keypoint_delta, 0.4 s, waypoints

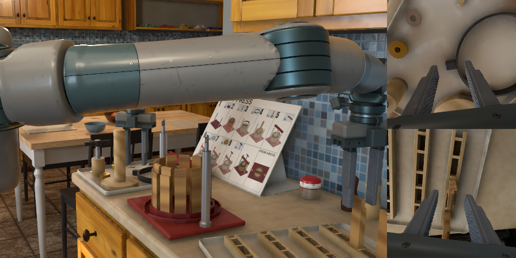R 352 314 915, 0 100 0, 96 0 29, 46. L -190 389 1509, 0 100 0, 97 0 -24, 46. Base. Camera 443, 0 18 98, 100 -1 0

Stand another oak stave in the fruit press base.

R500514501544500512457500486 L500500500 B500500500
